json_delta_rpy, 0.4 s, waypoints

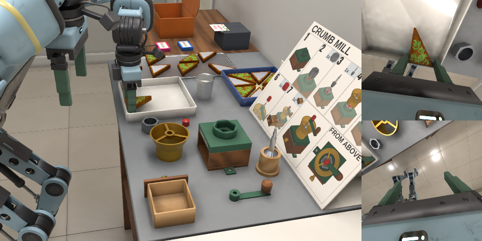R 354 -319 235, 0 0 -100, 0 -100 0, 110. L 423 -44 39, -1 1 -100, 26 -96 -1, 63. Base. Camera 552 -973 580, 1 84 -54, 100 1 4

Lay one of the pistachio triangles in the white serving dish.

{"right": {"position": {"x": -0.2, "y": 0.0, "z": 0.4}}, "left": {"position": {"x": 0.2, "y": 0.1, "z": -16.3}, "rotation": {"roll": 0.0, "pitch": -0.1, "yaw": 0.0}, "grip": 0.54}}
